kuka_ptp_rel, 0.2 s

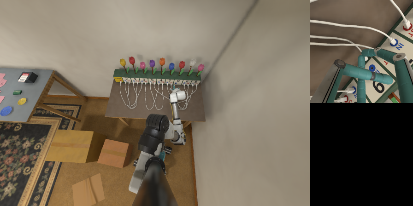R joints -30 -2 76 121 28 -68 2, -11 -737 899, 26 -58 -77, 31 -70 64, 32, tips 0 53 154, 6 3 200, -6 3 199. Torso joints 490. Base. Head -72 66. Camera -12 -65 1991, 13 -38 -91, -95 -31 0

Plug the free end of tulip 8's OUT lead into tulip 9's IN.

PTP_REL {A1 0.73, A2 -0.32, A3 -0.41, A4 -2.87, A5 0.19, A6 3.14, A7 -1.31}
GRIP(30.9)
